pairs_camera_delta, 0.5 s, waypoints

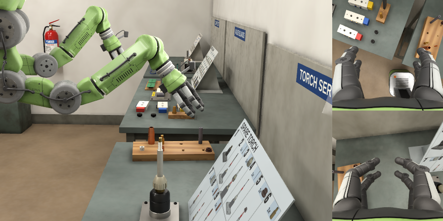R 99 -6 1278, 61 78 13, -12 25 -96, 32, tips 18 -24 147, 18 24 146, -18 24 147, -18 -25 146. L -191 -201 1756, 43 82 37, 30 25 -92, 126, tips 18 74 147, 18 -74 147, -18 -74 147, -18 74 147. Base. Camera 1363, 1 -97 -26

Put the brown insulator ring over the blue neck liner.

R: position x=+62 y=+44 z=+175 rotation rx=+0.3 ry=-9.9 rz=-7.8 grip=-1 index index_x=+0 index_y=+0 index_z=+0 middle middle_x=+0 middle_y=+0 middle_z=+0 ring ring_x=+0 ring_y=+0 ring_z=+0 | L: position x=+0 y=+0 z=+0 rotation rx=+0.0 ry=+0.0 rz=-0.1 index index_x=+0 index_y=+0 index_z=+0 ring ring_x=+0 ring_y=+0 ring_z=+0 | base forward=+0 left=+0 turn_left=+0.0
